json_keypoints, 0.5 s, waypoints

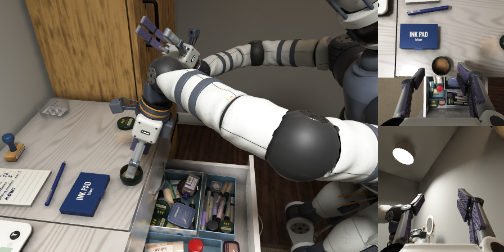R 569 -37 581, 40 58 70, 83 -56 -1, 74. L 587 159 352, 35 0 -94, 1 -100 0, 72. Camera 409 630 812, 10 -80 -60, -99 -12 1
{"right": {"points": [520.4, -107.2, 496.5, 529.7, -10.9, 581.7, 607.6, -63.0, 580.5]}, "left": {"points": [545.4, 158.9, 464.9, 587.6, 113.7, 352.3, 586.2, 205.3, 352.2]}}

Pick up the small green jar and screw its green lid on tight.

{"right": {"points": [520.3, -107.2, 496.6, 529.7, -10.9, 581.7, 607.6, -63.0, 580.4]}, "left": {"points": [563.0, 158.9, 425.2, 605.1, 113.6, 312.6, 603.8, 205.2, 312.5]}}
